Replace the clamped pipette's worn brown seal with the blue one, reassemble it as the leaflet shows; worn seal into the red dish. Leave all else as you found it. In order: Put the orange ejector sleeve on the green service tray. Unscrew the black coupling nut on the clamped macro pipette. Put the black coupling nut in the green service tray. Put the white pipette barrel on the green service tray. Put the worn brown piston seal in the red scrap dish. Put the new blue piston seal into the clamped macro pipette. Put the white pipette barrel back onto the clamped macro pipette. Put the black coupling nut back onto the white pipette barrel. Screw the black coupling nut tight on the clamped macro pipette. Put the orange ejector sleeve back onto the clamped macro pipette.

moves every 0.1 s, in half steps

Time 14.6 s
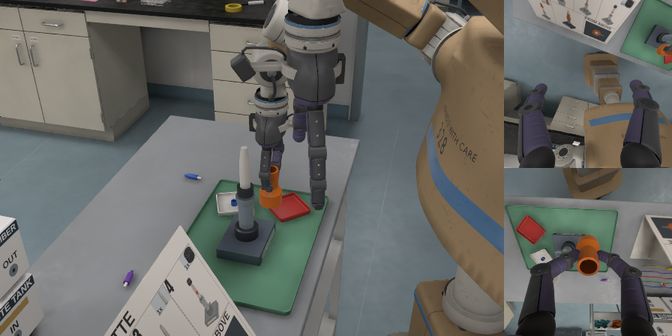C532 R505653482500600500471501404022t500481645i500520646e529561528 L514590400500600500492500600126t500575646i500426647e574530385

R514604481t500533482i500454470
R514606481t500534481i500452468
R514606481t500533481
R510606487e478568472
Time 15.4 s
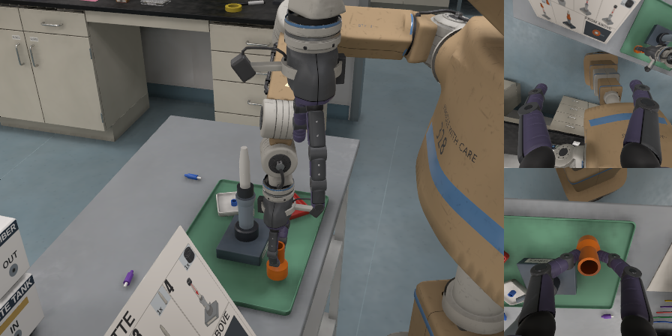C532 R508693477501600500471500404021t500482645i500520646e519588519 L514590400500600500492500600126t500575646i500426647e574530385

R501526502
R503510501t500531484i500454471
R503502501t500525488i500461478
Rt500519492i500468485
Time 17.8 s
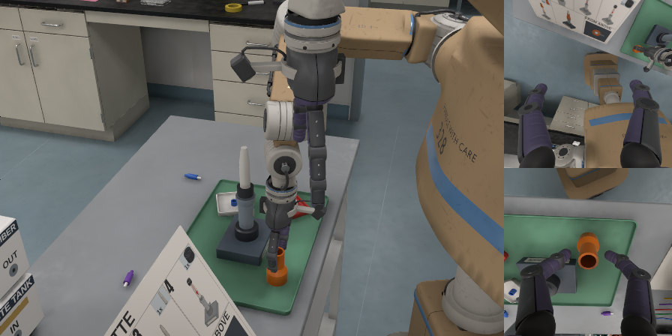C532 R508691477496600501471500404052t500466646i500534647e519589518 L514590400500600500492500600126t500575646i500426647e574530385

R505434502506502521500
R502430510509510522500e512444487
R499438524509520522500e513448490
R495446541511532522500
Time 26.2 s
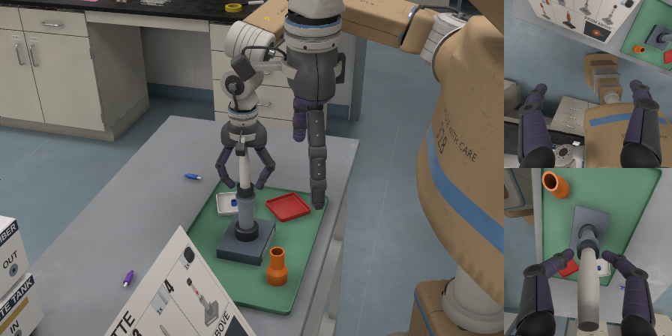C532 R491667506500600500401500511043t500470646i500529646e525581544 L514590400500600500492500600126t500575646i500426647e574530385

hold
Rt500505500
Rt500505500i500495500
Rt500505500i500495500
Rt500501500i500499500
Rt500504498i500494498
Rt500508497i500488496
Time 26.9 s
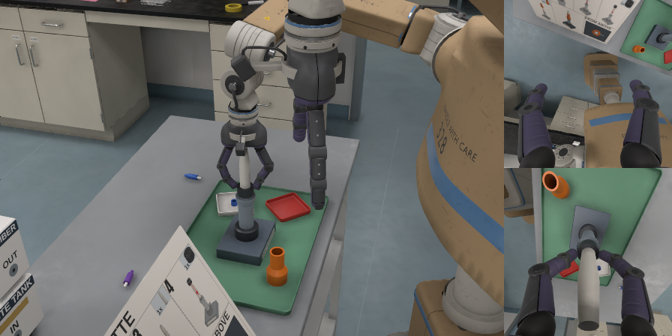C532 R491667506500600500401500510032t500476646i500524647e525580544 L514590400500600500492500600126t500575646i500426647e574530385

R502498499500492500500t500512496i500483494
R504498499500454500500i500484495
R504498499501412502500
R504498499501392502500e501480487
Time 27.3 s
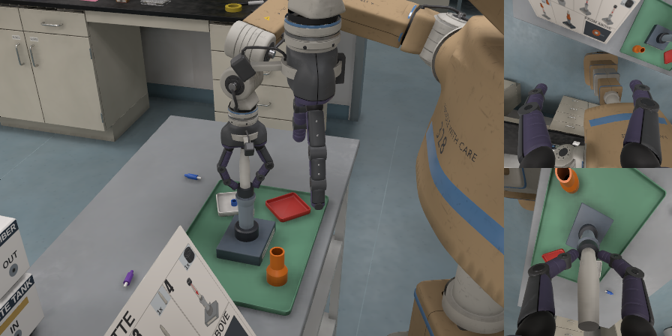C532 R491667506500600500402500478029t500477646i500523646e525580544 L514590400500600500492500600126t500575646i500426647e574530385

R503498497500388500500
R503498497500386500500
R504498499500388500500
R503498497500388500500
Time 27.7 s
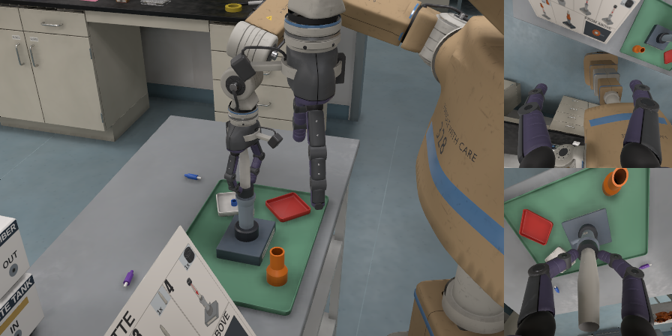C532 R491667506500600500449500414029t500477646i500523646e526576542 L514590400500600500492500600126t500575646i500426647e574530385

R503498497500388500500e501484487
R504498499500388500500
R504498499501386502500e500494494
R504498499501386502500e498506501
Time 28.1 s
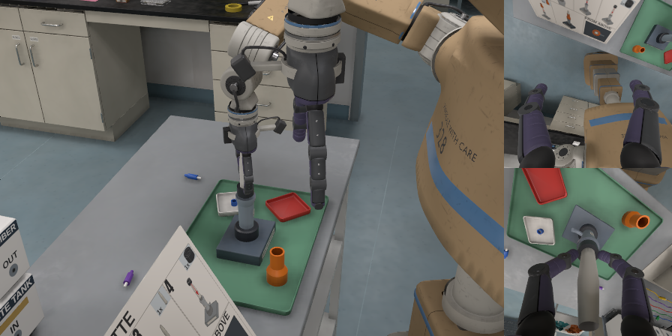C532 R491667506500600500528500404029t500477646i500523646e526573541 L514590400500600500492500600126t500575646i500426647e574530385

R504498499500386500500
R504498499500388500500e497506499
R504498499500388500500
R504498499500386500500e499502496
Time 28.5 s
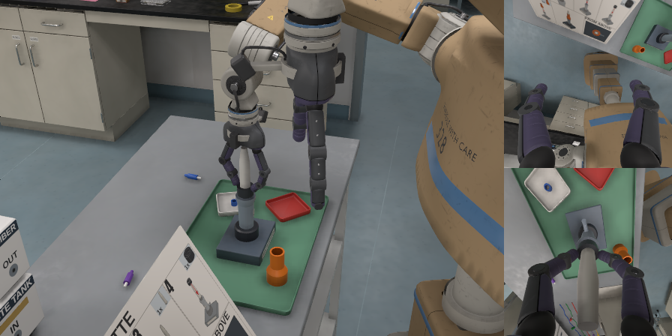C532 R491667506500600500590500456029t500477646i500522646e526573541 L514590400500600500492500600126t500575646i500426647e574530385

R504498499500388500500
R504498499500386500500e497506499
R504498499501388502500
R504498499500386500500e497506499
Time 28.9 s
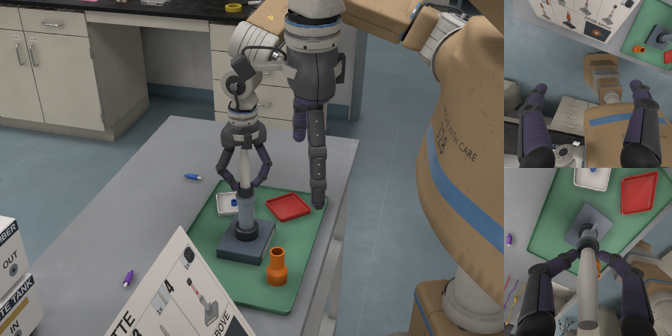C532 R491667506500600500593500536029t500477646i500522646e526573541 L514590400500600500492500600126t500575646i500426647e574530385

R504498499500388500500
R504498499500388500500e497506499
R504498499501388502500
R502498499500388500500e497506499
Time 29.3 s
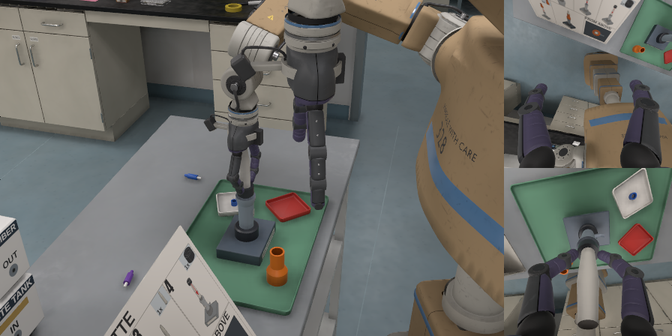C532 R492667506500600500537500593029t500477646i500522646e526573541 L514590400500600500492500600126t500575646i500426647e574530385

R502498499500388500500
R502498499498388501500
R502498499500386500500e499502498
R504498499500388500500
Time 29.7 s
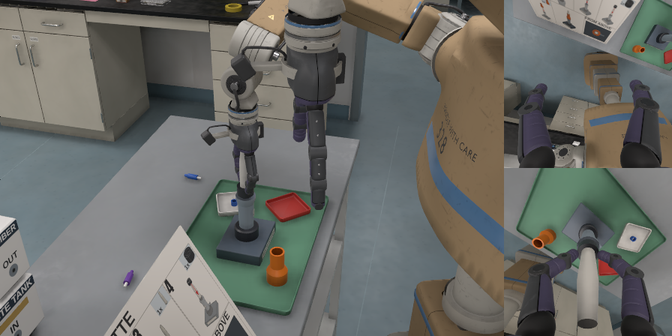C532 R491667506500600500456500590028t500477646i500522646e526573541 L514590400500600500492500600126t500575646i500426647e574530385

R503498497500396500500t500509497i500488496
R503498497500432500500
R502498499500474500500
R502498499
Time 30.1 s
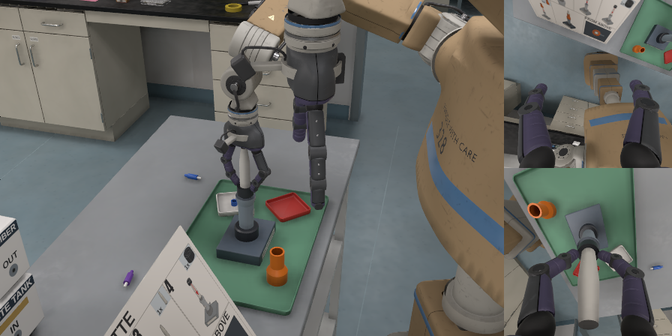C532 R491667506501600500419500558029t500478645i500523646e527571540 L514590400500600500492500600126t500575646i500426647e574530385

hold
Rt500506498i500490497
R502498499500502500500t500502499i500497499
R502498499500512500500t500499500i500501500
R504498499501548502500t500497500i500503500
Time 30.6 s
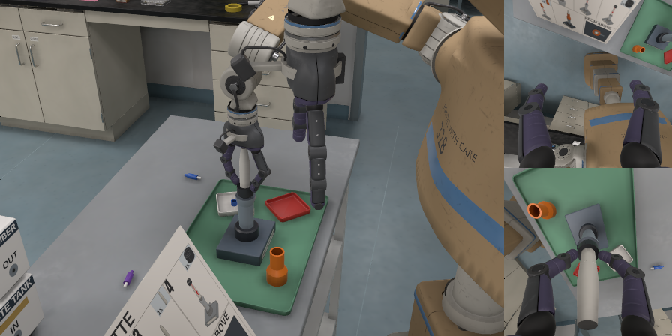C532 R491667506501600500421500561031t500476646i500524646e527571540 L514590400500600500492500600126t500575646i500426647e574530385

R504498499501584502500t500496500i500505500
R504498499500604500500
R502498499500610500500t500497500
R502496499500612500500
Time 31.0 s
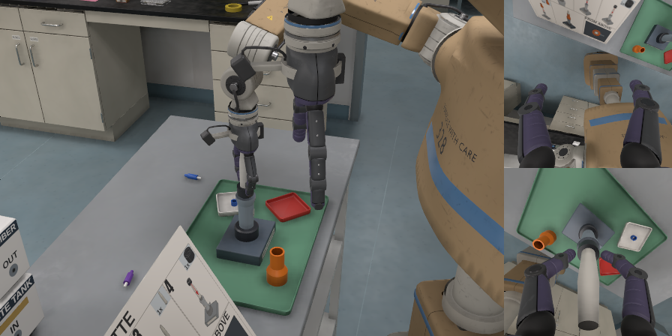C532 R491667506500600500478500598040t500472646i500528646e526575542 L514590400500600500492500600126t500575646i500426647e574530385

R504498499500612500500t500498500
R504498499500614500500
R504498499500612500500e497508499
R504498499500610500500e498500494
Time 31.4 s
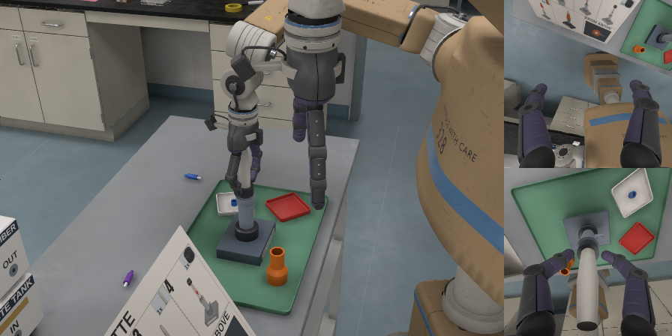C532 R491667506500600500549500587042t500470646i500529646e525578544 L514590400500600500492500600126t500575646i500426647e574530385

R504496499500610500500
R504496499500614500500e498500494
R502498499500612500500
R502498499499610498500e497500493
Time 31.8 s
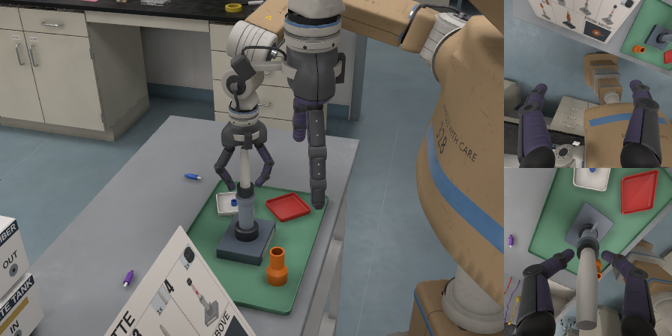C532 R491667506499600500599501515042t500470646i500529646e525578544 L514590400500600500492500600126t500575646i500426647e574530385

R504498499499614498500
R503496497500614500500e499496492
R504498499500612500500
R502496499500612500500e498500494
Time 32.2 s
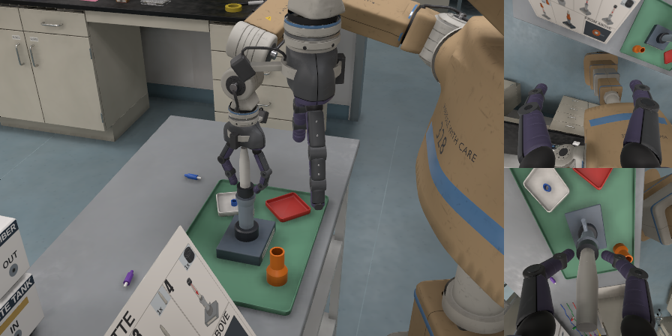C532 R491667506500600500578500438042t500470646i500529646e525578544 L514590400500600500492500600126t500575646i500426647e574530385

R502498499499614498500e497500493
R502496499500610500500
R504498499500614500500e498502494
R504498499500612500500
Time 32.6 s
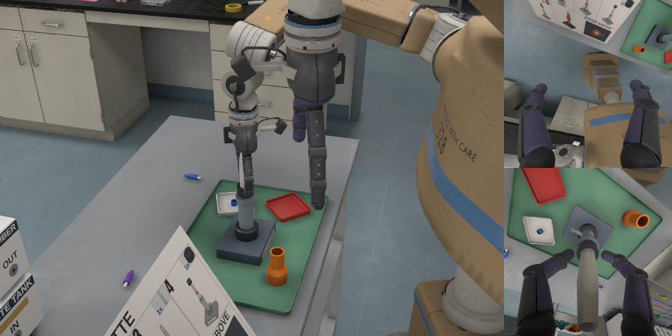C532 R491667506500600500507500400042t500470646i500529646e525579544 L513590400500600500492500600126t500575646i500426647e574530385

R504496499500614500500e497500493
R504496499499612498500e498500494
R502496499500612500500e498500494
R502498499500612500500e498502494
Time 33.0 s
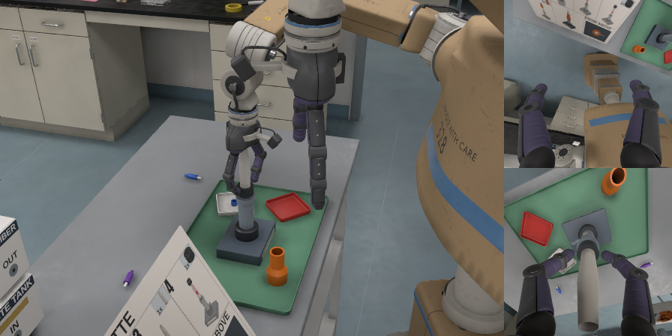C532 R491667506500600500431500428042t500470646i500529646e525578543 L514590400500600500492500600126t500575646i500426647e574530385

R504498499500610500500
R504498499500612500500e497510499
R502498499500606500500
R502498499500566500500
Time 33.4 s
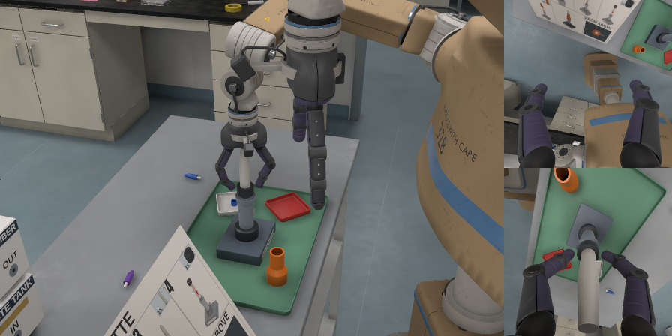C532 R491667506500600500400500498042t500470646i500529646e525580544 L514590400500600500492500600126t500575646i500426647e574530385

R504498499500526500500
R504496499
hold
hold
hold
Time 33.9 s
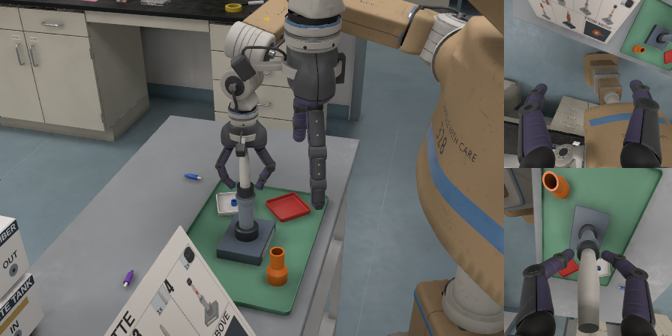C532 R491667506500600500400500510042t500470646i500529646e525581544 L514590400500600500492500600126t500575646i500426647e574530385

Rt500504500i500496500
hold
Rt500504500
Rt500504501i500496501
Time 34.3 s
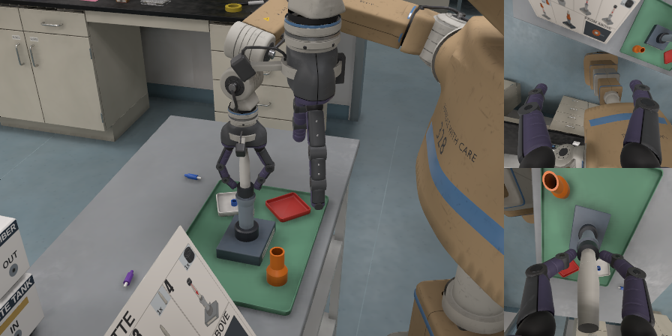C532 R491667506500600500400500510034t500474646i500525646e525581544 L514590400500600500492500600126t500575646i500426647e574530385

Rt500504501i500496501
Rt500505500i500496500
Rt500503498i500495498
R502498499t500507497i500489496
Rt500510496i500483494
Ri500485495
R504496499500476500500t500511496i500484495
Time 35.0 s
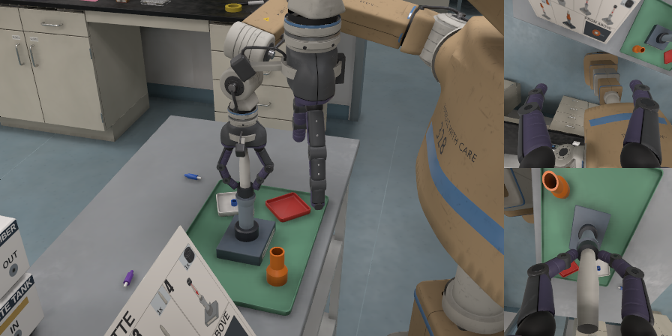C532 R491668506500600500400500510030t500477646i500523646e525581544 L513590400500600500492500600126t500575646i500426647e574530385

R504496499500432500500t500511497
R504496499500400500500e501484491
R504496499501390502500
R504496499501386502500
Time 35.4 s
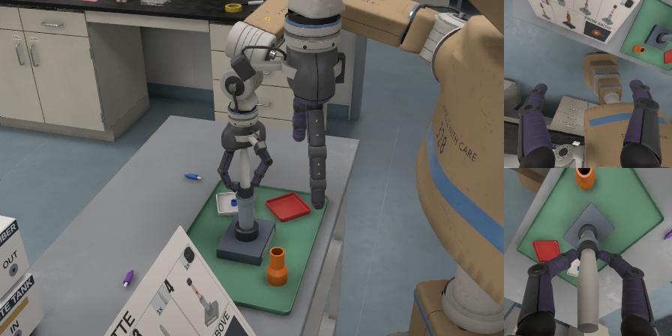C532 R491667506500600500413500450029t500477646i500523646e525578543 L514590400500600500492500600126t500575646i500426647e574530385

R501496497500386500500e502482488
R501496497500388500500
R503496497498388501500
R504496499500386500500
